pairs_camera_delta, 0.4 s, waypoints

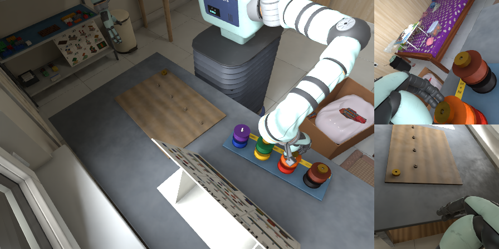R -320 -439 1111, 36 26 90, 5 95 -29, 81, tips 13 -10 103, 18 89 104, 3 90 105. L 329 88 724, 6 60 80, -93 32 -17, 33, tips 13 -16 104, 20 -62 106, 5 -62 105. Base. Camera 1500, -7 -60 -80

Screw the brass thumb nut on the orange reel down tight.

R: position x=+0 y=+0 z=+0 thumb thumb_x=+0 thumb_y=+0 thumb_z=+0 index index_x=+0 index_y=+0 index_z=+0 middle middle_x=+0 middle_y=+0 middle_z=+0 | L: position x=-1 y=+1 z=+0 rotation rx=-2.9 ry=-27.5 rz=-36.8 grip=+1 thumb thumb_x=+0 thumb_y=+0 thumb_z=+0 index index_x=+0 index_y=+0 index_z=+0 middle middle_x=+0 middle_y=+0 middle_z=+0 | base forward=+0 left=-1 turn_left=+0.0
